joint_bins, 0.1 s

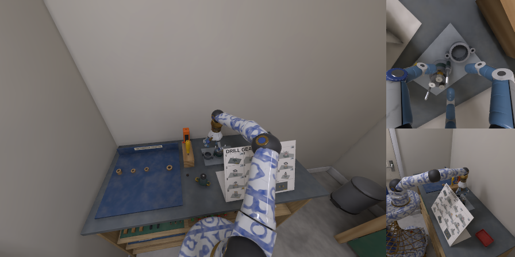R joints -141 -63 -117 70 -54 77 3, 630 -86 107, 0 0 -100, 96 29 0, 61, tips 0 -38 139, 33 20 140, -34 19 140. Torso joints 575. Base. Camera 26 139 753, 78 -11 -61, -13 -99 0

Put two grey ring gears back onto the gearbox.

126 126 128 133 124 124 123 109 128 128 128 128 128 128 128 128 128 128 128 128 128
